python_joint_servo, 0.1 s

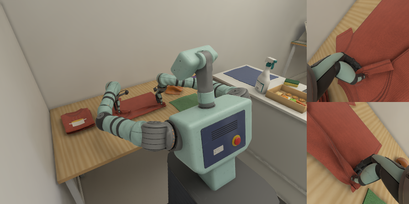R joints 84 37 -54 81 97 -111 92, 606 -78 805, -38 0 -93, 93 0 -38, 9, tips 12 30 104, 19 51 106, 4 52 106. L joints 81 46 -47 66 95 -103 65, 669 219 808, -37 0 -93, -93 0 37, 10, tips 13 -28 104, 18 -50 105, 4 -51 105. Torso joints 131. Base. Camera -327 466 1523, 74 -39 -55, -48 -87 -4
right.servo_j([1.471, 0.641, -0.943, 1.414, 1.688, -1.933, 1.603])
right.gripper.move(0.009)
right.move_thumb(0.012, 0.030, 0.104)
right.move_index(0.019, 0.051, 0.106)
right.move_middle(0.004, 0.052, 0.106)
left.servo_j([1.418, 0.798, -0.818, 1.160, 1.663, -1.800, 1.130])
left.gripper.move(0.010)
left.move_thumb(0.013, -0.028, 0.104)
left.move_index(0.018, -0.050, 0.105)
left.move_middle(0.004, -0.051, 0.105)
torso.move(0.131)
base.move(0.000, 0.000, 0.000)

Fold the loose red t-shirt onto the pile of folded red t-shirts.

right.servo_j([1.474, 0.635, -0.942, 1.401, 1.685, -1.930, 1.595])
right.gripper.move(0.034)
right.move_thumb(0.013, 0.016, 0.104)
right.move_index(0.018, 0.063, 0.104)
right.move_middle(0.003, 0.061, 0.105)
left.servo_j([1.425, 0.789, -0.817, 1.135, 1.658, -1.795, 1.114])
left.gripper.move(0.034)
left.move_thumb(0.013, -0.016, 0.105)
left.move_index(0.018, -0.063, 0.104)
left.move_middle(0.003, -0.062, 0.106)
